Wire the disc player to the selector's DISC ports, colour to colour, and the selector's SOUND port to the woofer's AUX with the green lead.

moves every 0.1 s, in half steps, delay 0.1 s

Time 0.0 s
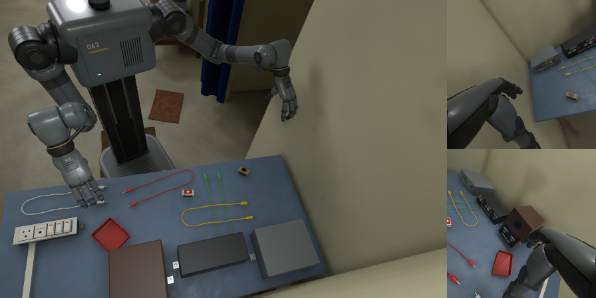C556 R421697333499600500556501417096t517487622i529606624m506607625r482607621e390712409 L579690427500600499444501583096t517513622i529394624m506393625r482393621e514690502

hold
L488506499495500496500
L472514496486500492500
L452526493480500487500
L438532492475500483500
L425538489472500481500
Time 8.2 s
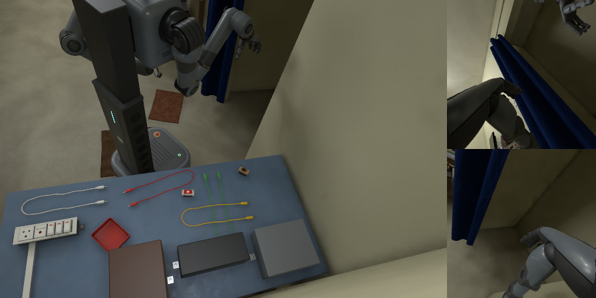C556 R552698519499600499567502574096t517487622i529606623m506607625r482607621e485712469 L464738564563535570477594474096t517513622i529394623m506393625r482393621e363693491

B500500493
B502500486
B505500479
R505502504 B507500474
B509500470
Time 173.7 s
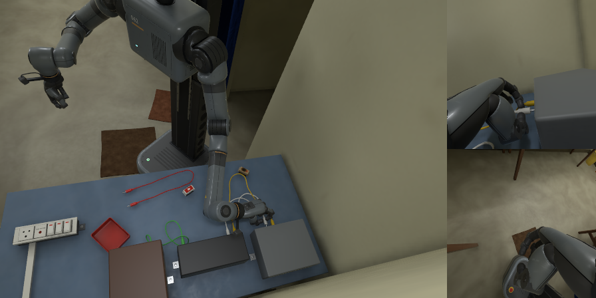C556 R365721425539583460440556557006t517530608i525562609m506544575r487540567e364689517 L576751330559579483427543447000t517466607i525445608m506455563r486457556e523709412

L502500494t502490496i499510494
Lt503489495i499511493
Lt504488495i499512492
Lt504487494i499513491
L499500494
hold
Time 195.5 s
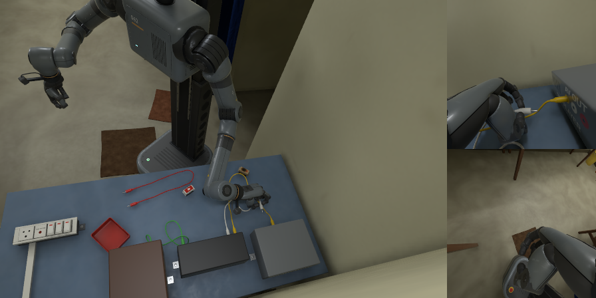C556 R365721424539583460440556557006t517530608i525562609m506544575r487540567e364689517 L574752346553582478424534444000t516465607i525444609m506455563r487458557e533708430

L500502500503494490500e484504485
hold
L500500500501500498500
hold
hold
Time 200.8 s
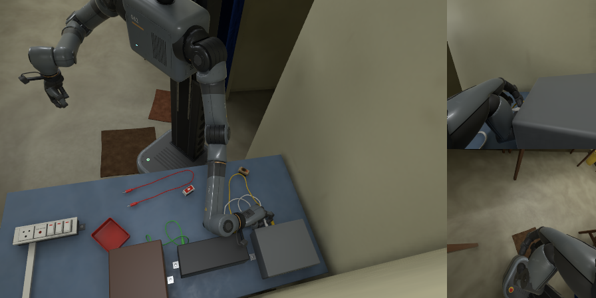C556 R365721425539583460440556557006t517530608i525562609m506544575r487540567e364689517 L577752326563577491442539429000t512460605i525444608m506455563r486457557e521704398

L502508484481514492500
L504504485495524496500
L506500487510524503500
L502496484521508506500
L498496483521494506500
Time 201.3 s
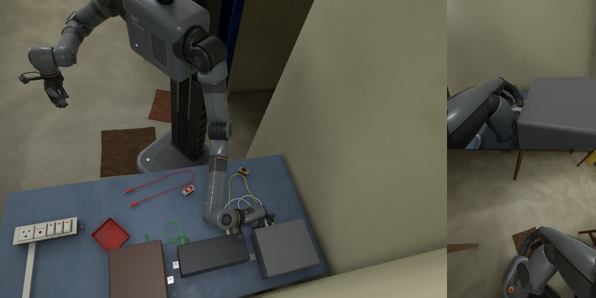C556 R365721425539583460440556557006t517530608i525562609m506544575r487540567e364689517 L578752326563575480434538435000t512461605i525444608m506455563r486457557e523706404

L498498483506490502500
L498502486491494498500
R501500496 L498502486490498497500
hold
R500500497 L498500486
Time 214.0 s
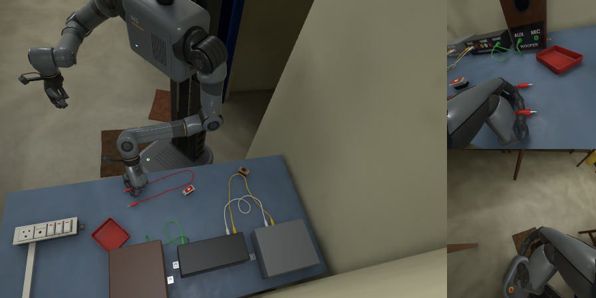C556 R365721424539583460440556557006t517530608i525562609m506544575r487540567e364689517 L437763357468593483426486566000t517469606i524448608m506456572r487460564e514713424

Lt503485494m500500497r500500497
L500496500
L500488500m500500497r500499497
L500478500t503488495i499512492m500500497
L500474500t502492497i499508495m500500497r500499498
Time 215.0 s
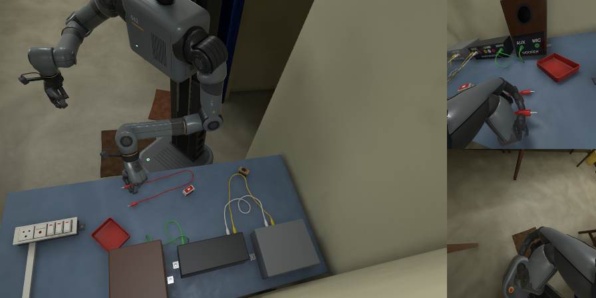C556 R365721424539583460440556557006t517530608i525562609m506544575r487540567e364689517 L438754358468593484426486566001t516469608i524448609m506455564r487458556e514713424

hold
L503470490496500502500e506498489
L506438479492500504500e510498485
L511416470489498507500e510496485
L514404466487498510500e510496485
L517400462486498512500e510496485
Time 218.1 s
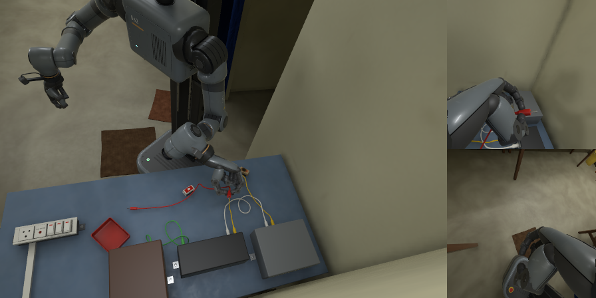C556 R365721424539583460440556557006t517530608i525562609m506544575r487540567e364689517 L532686328523561424405497469000t517468607i524448609m506455564r486457557e520712422

L592556516514478511500e509500517
L588562518514480511500e508500516
L579568519516482512500e506500515
L572576521517482511500e504500514
L560586521519484505500e503500515
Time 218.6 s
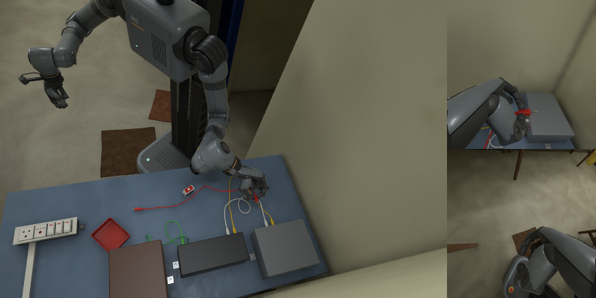C556 R365721424539583460440556557006t517530608i525562609m506544575r487540567e364689517 L556703333529573439413493451000t517468607i524448609m506455564r486457557e523712427

L544594522521488499500e503500515
L527598524526488490500e503500512
L516598525529488482500t504488495i499513491e501500508
L505596522530492478500t503492497i499509494m500500499r500500499e499500502
L500590520529494477500t503494498i500507495e497500495
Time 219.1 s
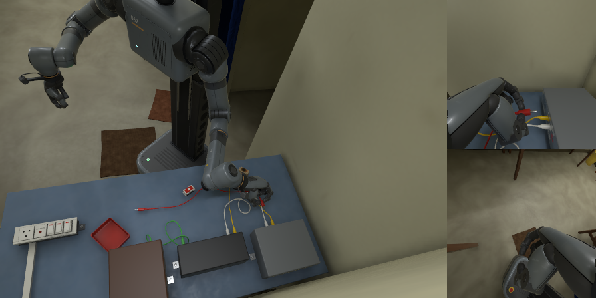C556 R365721424539583460440556557006t517530608i525562609m506544575r487540567e364689517 L568728340539583460420509440000t517468607i524448609m506455564r486457557e524712430

L496580518524494476500
L495570516520494478500
L493558515516496482500
L494542511513498487500
L496522502508500493500
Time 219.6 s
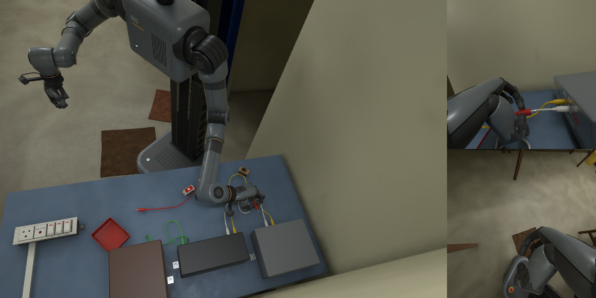C556 R365721424539583460440556557006t517530608i525562609m506544575r487540567e364689517 L567749345558579481428538441001t518469608i524448609m506455563r486457556e522712428

L501508496
L502500494
hold
hold
hold
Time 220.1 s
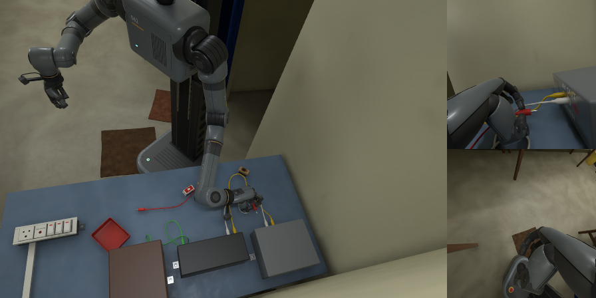C556 R365721424539583460440556557006t517530608i525562609m506544575r487540567e364689517 L567752345560578483430542442001t518469608i524448609m506455563r486457556e521712426

L500500500
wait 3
L503498487503504500500
L506496477504508501500
L508496468506510502500
L510496462509510502500
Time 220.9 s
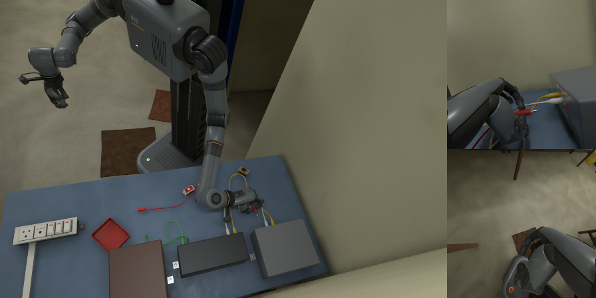C556 R365721424539583460440556557006t517530608i525562609m506544575r487540567e364689517 L568752341559579483427543446001t518469608i524448609m506455563r486457556e522712424

L510496462507510501500
L508496463504508501500
L508498471
L507498475502502501500
L505500481
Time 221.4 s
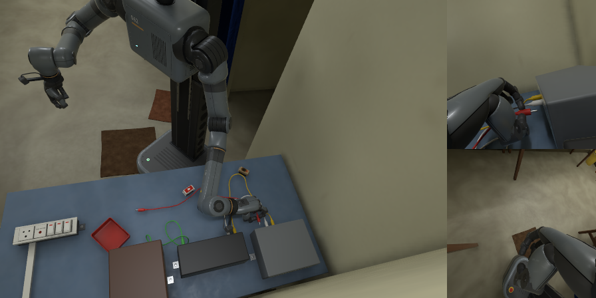C556 R365721424539583460440556557006t517530608i525562609m506544575r487540567e364689517 L570751332557580483424545453001t518469608i524448609m506455563r486457556e523710417

L503500487
L502500494
hold
hold
hold
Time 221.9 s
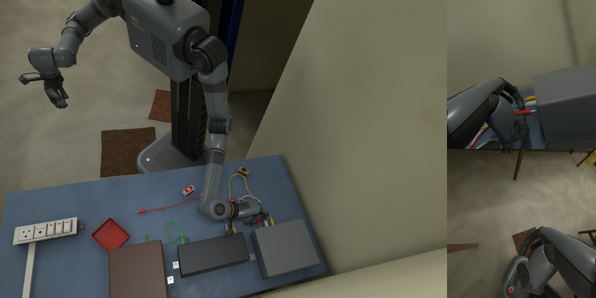C556 R365721424539583460440556557006t517530608i525562609m506544575r487540567e364689517 L571751330557580483424544453001t518469608i524448609m506455563r486457556e523709414

hold
hold
hold
hold
hold
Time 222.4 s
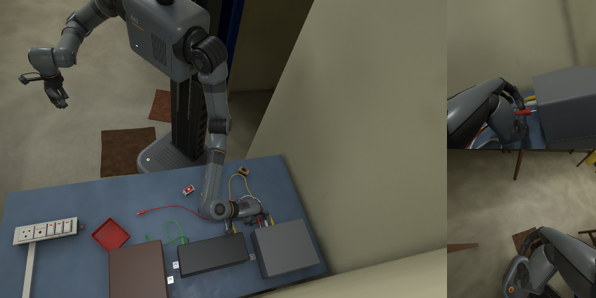C556 R365721424539583460440556557006t517530608i525562609m506544575r487540567e364689517 L571751330557580483424544453001t518469608i524448609m506455563r486457556e523710414

L500498497
hold
L501498496
L502500494
L501500493
L502500494
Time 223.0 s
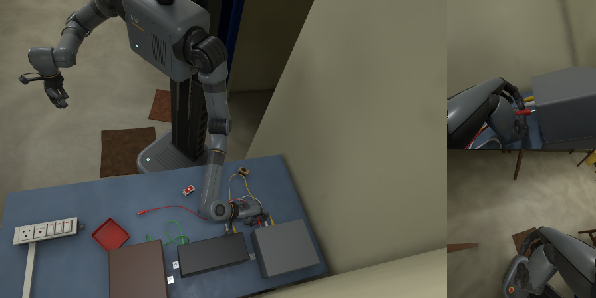C556 R365721424539583460440556557006t517530608i525562609m506544575r487540567e364689517 L571751329557580483423544453001t518469608i524448609m506455563r486457556e523709413

hold
L501500496
hold
Lt501492497i499509494m500500501r500500501
Lt501491496i499510493
Lt501489496i499511492
Lt502490496
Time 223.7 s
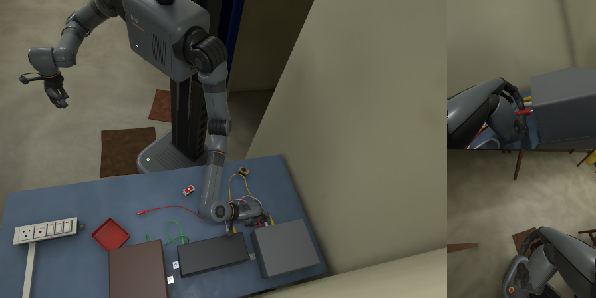C556 R365721424539583460440556557006t517530608i525562609m506544575r487540567e364689517 L571751328557580483424544453001t517469608i524448609m506455563r486457556e523709412

L500500497t502492497i499509494
Lt502494498i500508495
hold
L501500496497498500500t502490496i499511492
L501500493492490497500t503485493i499515488
L501500488488484496500t504483492i499517487
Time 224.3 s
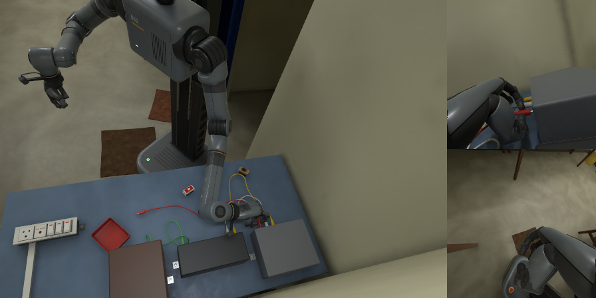C556 R365721425539583460440556557006t517530608i525562609m506544575r487540567e364689517 L572751328557580483424544452001t517468608i524448609m506455564r486457557e523709412

L501502486487480497500t504481491i498518485
L500502487488482499500t505480490i499519484
L498502486491488498500
L500502484494492498500
L501500483494494498500t507482491i499519485
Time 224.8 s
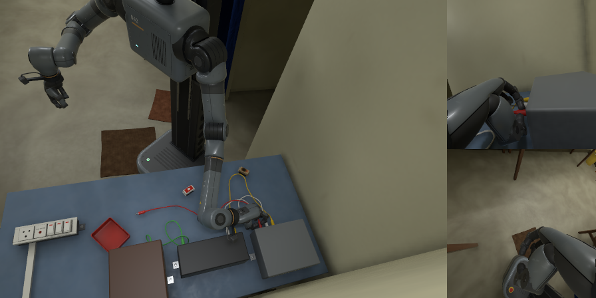C556 R365721425539583460440556557006t517530608i525562609m506544575r487540567e364689517 L572751326562577484433541438000t514467607i524448609m506455564r486457557e519707404

L501500483496494499500
hold
L500500487
hold
hold
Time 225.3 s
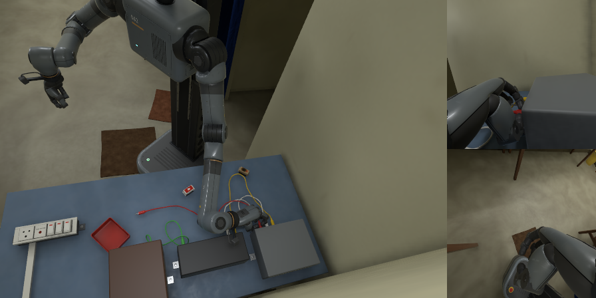C556 R365721425539583460440556557006t517530608i525562609m506544575r487540567e364689517 L572751325563576485436540434000t514466607i524448609m506455564r486457557e518706401

hold
L500498487506498502500
L500496484509492505500
L498498483503490502500
L496500482491492498500
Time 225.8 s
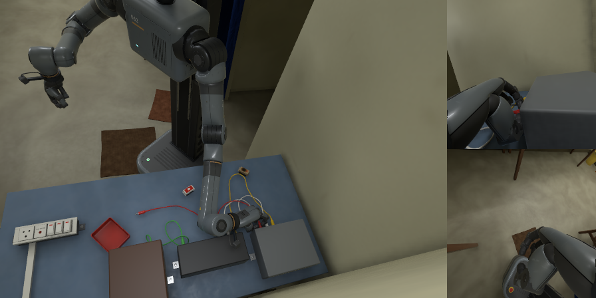C556 R365721425539583460440556557006t517530608i525562609m506544575r487540567e364689517 L572751324562578490438541433000t513466607i524448609m506455564r486457557e518705398

L500504484482504494500t510483491i499520483
L502506484481514492500t507483490i498519485
L506504487492520497500
L507500485509522502500
L505498484519508505500t508481490i498521485
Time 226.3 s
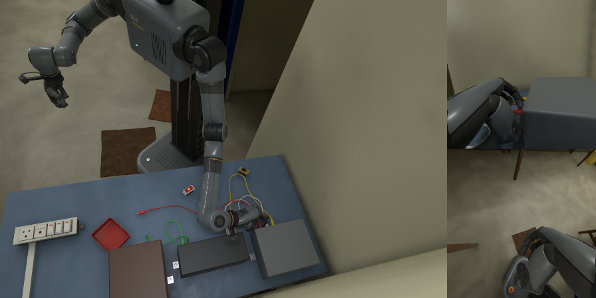C556 R365721425539583460440556557006t517530608i525562609m506544575r487540567e364689517 L572751324564574478434537435000t512464606i524448609m506455564r486457557e519707402

L502494484521494506500
L501498483508490503500
L501502486491494498500
R501500496 L501502486490498497500
hold
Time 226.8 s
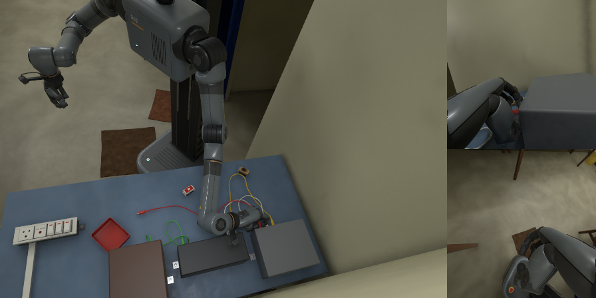C556 R365721425539583460440556557006t517530608i525562609m506544575r487540567e364689517 L572751323563576485436540434000t510464606i524448610m506455564r486457557e518706399

R501500496 L501502486
hold
Lt510483491i499520485
L500502490502504501500t510484492i499519486
L501500496502506501500t510485493i499518487
L500500500504506501500t509486493
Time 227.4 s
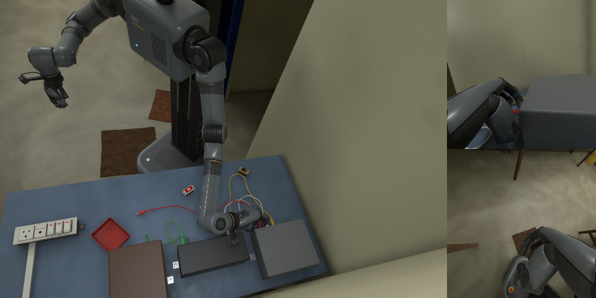C556 R365721425539583460440556557006t517530608i525562609m506544575r487540567e364689517 L572751323563576484435540435000t510464606i524448610m506455564r486457557e518706400

R501500498 L499500502504504501500i499517488
hold
Lt508486493
L500502500i499516488
hold
Lt506490495i499513491
R501500498 L500500500t502496499i500505498
Lt500501500i500499500
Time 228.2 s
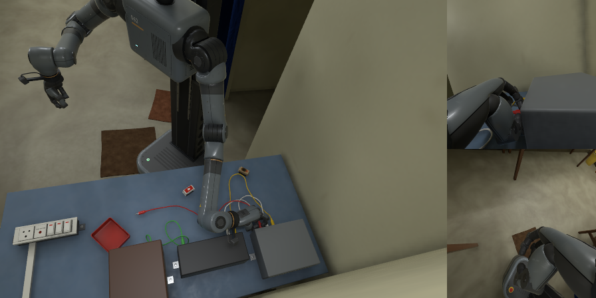C556 R365721425539583460440556557006t517530608i525562609m506544575r487540567e364689517 L572751324562577484434540437000t511465607i524448610m506455564r486457557e519707402

Lt500501500
Lt500502500i500498500
Lt500502500i500498500
R500500500 Lt502506500i501493499m500500502r500501502
Lt504508501i501490498m500501505r500501505
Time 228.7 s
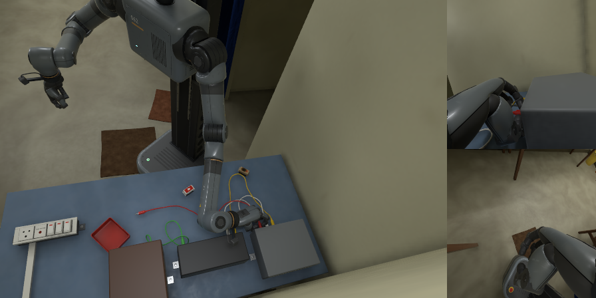C556 R365721424539583460440556557006t517530608i525562609m506544575r487540567e364689517 L572751324562577484434540437001t511467607i525445610m506455564r486457557e519707402

Lt505505501i501493499m500502507r500501505
R499500502 L498500499t505502501i500497500m500501507r500501505
Lt506501500m500500506r500501505
Lt506501500i500501500r500501504
Lm500500503r500501503
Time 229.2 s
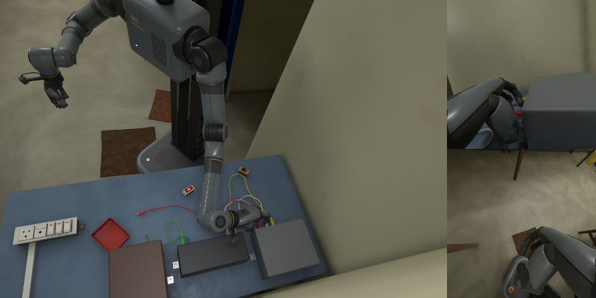C556 R365721425539583460440556557006t517530608i525562609m506544575r487540567e364689517 L572751324562577484433541437008t514471607i525437609m506457572r487459563e519707402

Lt506502501
Lm500500501r500500501
L497490495
L491482495t505502501
L482474504t505502501
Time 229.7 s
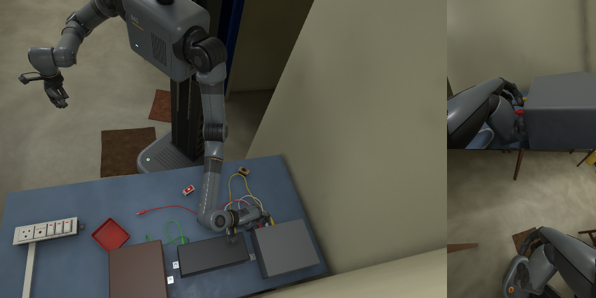C556 R365721425539583460440556557006t517530608i525562609m506544575r487540567e364689517 L571751325562577484433541438008t517472607i525438609m506457575r487460567e519707403

L475470516
L473474535
L474480553500500500500t497498500e477522555
L476488563t496497500e467524565
R501500498 L481492566e477518565
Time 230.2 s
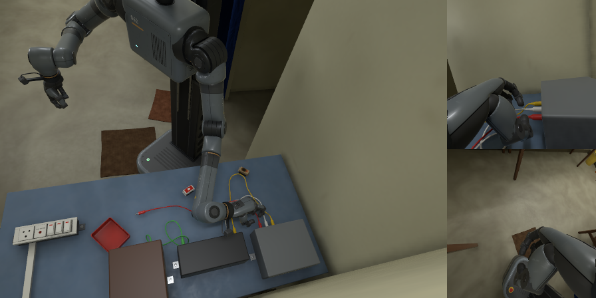C556 R365721424539583460440556557006t517530608i525562609m506544575r487540567e364689517 L565744331561577484433540438009t521473608i525438609m506457575r487460567e517710412

R501500498 L486496553
L492500537t499499500
L497500520
L497500510
R499500502 L496500505
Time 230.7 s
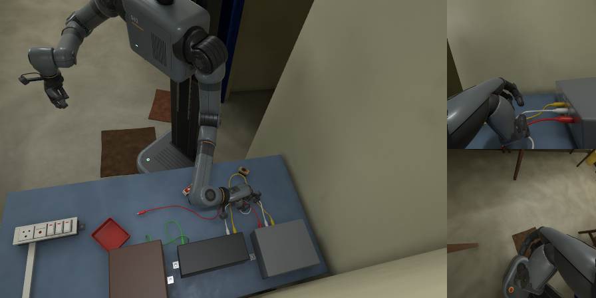C556 R365721424539583460440556557006t517530608i525562609m506544575r487540567e364689517 L562743344562577483433540438007t517470608i525438609m506457575r487460567e514713424

L498500503
hold
hold
hold
L487486500499510504500t500503500i500497500
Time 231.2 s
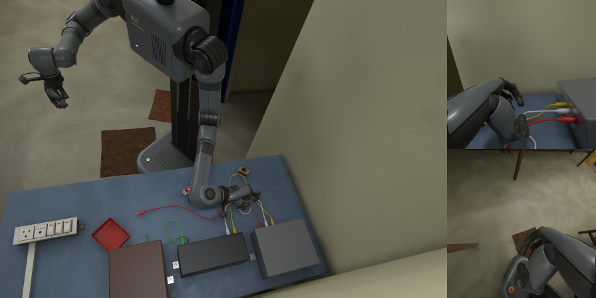C556 R365721424539583460440556557006t517530608i525562609m506544575r487540567e364689517 L562743344562577484433541438006t517470608i525438609m506457575r487460567e513713425

L473468499497520508500
L459460501497528510500
L449458500499532512500
L438462497497534513500
L432470495499534514500
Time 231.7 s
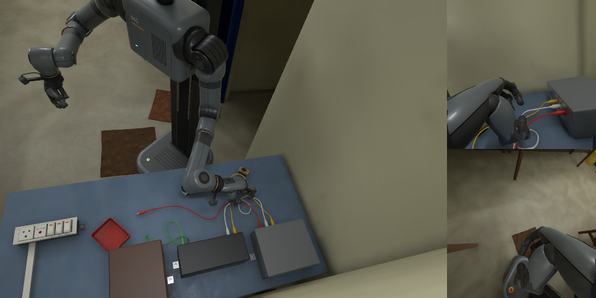C556 R365721425539583460440556557006t517530608i525562609m506544575r487540567e364689517 L551735344550581470418533454010t517473608i526435609m506457575r487460567e513714434

L428476497500536513500e508496535
L426480498500536513500e526494528
L423484498502534514500e523494523
L421490497504534514500e512496517
L420496495504536514500e524494509
